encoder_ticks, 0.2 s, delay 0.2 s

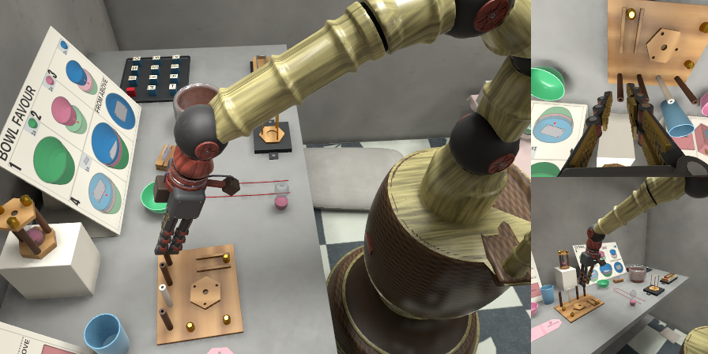R joints -11 -7 57 68 0 42 1, 677 128 99, 35 6 -93, -18 98 0, 24. Torso joints 38. Camera 520 569 801, -5 -64 -77, -100 8 0
1920,1967,2695,2817,2043,2520,2065,24,38

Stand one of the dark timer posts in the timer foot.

1920,1994,2705,2807,2043,2490,2065,24,38
